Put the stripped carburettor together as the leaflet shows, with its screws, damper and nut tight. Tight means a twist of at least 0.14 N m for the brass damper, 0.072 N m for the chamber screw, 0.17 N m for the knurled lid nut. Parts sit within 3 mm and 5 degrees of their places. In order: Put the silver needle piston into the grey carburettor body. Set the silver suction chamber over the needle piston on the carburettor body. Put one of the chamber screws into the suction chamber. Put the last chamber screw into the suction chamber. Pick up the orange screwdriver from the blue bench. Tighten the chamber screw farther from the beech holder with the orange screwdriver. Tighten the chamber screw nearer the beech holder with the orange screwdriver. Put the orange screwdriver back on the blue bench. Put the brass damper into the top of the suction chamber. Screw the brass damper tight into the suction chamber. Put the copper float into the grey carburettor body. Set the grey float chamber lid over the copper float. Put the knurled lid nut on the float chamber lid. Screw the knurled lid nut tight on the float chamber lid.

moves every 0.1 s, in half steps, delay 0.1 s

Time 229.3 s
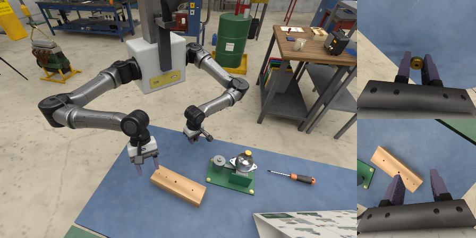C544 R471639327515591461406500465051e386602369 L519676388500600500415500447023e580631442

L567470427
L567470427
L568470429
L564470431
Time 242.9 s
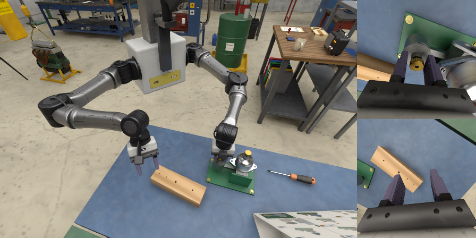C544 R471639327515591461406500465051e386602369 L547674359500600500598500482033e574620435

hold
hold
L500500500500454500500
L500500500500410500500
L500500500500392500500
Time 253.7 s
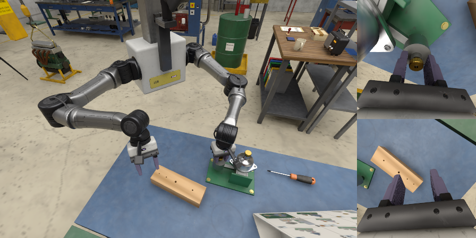C544 R471639327515591461406500465051e386602369 L547674359500600500404500473034e574624436

L500500500500472500500
hold
L500500500500508500500
L499500498500550500500
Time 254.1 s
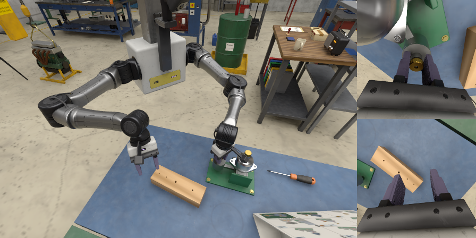C544 R471639327515591461406500465051e386602369 L547674359500600500417500444024e574625436

L499500498500592500500
L499500498500614500500
L500500500500618500500
L500500500500618500500
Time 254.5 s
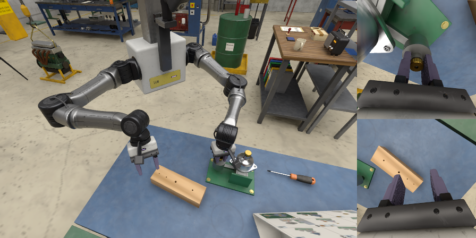C544 R471639327515591461406500465051e386602369 L547674359500600500400500497024e574624436

L499500498500616500500
L499498498500618500500
L499498498501618502500
L499498498501618502500
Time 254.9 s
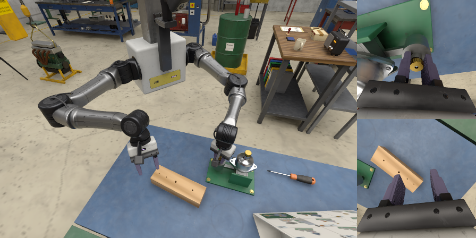C544 R471639327515591461406500465051e386602369 L547674359500600500433500574024e574623436

L499498498501616502500
L499498498501616502500
L499498498501618502500
L499498498500620500500
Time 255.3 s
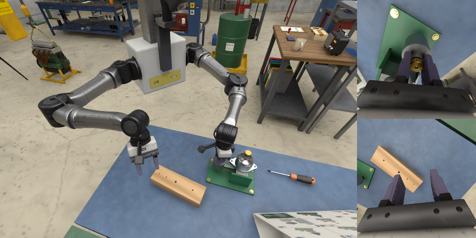C544 R471639327515591461406500465051e386602369 L547674359500600500512500599024e574622436

L499498498500614500500
L499498498500594500500
L499498498501566502500
L499500498501536502500
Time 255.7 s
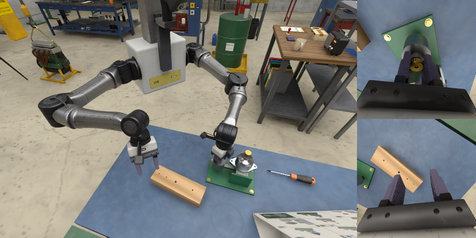C544 R471639327515591461406500465051e386602369 L547674359500600500578500562024e574621436

L499500498500514500500
hold
hold
L500500500500502500510
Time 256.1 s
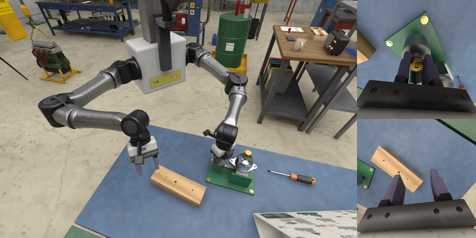C544 R471639327515591461406500465051e386602369 L547674359500600500587500549024e574621436

L500500500500502500509
hold
hold
L500500500
hold
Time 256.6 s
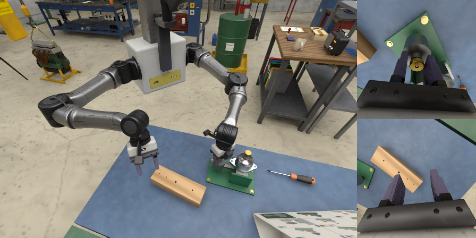C544 R471639327515591461406500465051e386602369 L547674359500600500588500548033e574621436

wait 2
L501474502498498501500
L501448506497490499500
L509426520492468498500
L515420538489448497500
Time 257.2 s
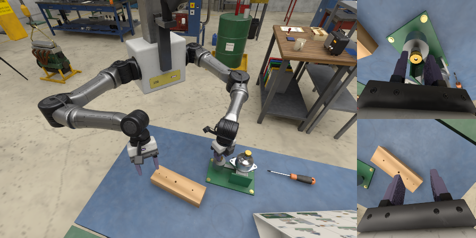C544 R471639327515591461406500465051e386602369 L547667360500600499585500553033e576618436

L519420549486436499500
L518424552484432500540
L520432555483430503540
L521442562481432504540
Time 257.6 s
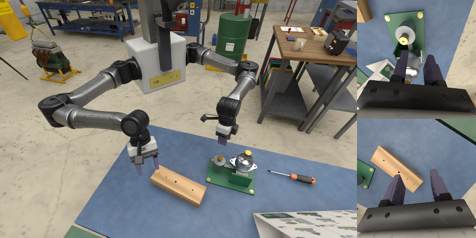C544 R471639327515591461406500465051e386602369 L550650370504599488552508585033e588609445

L524456571481432506540
L526468577482432508540
L529480583481432511540
L529486587479434512534
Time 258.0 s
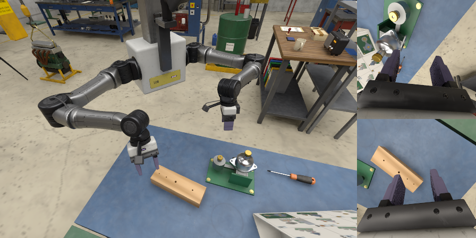C544 R471639327515591461406500465051e386602369 L556641385508597477504523597065e600605459

L531492591480434514500
L530496589481436515500
L525496576483446514500
L518496556485460511500
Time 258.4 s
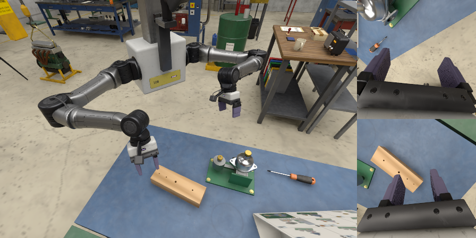C544 R471639327515591461406500465051e386602369 L562639404512593467458535583094e610607477

L511498531492478507500
hold
hold
hold
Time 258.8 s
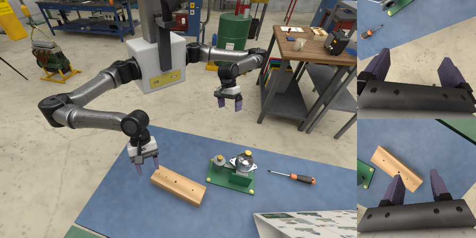C544 R471639327515591461406500465051e386602369 L564639410513592463445538575094e613608485

hold
hold
hold
hold
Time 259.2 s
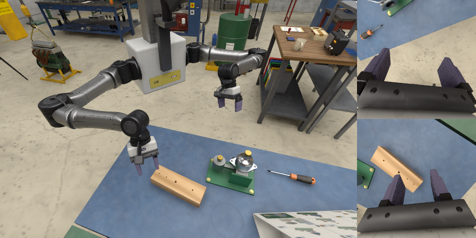C544 R471639327515591461406500465051e386602369 L564639410513592464445537575094e613608485

hold
hold
hold
hold
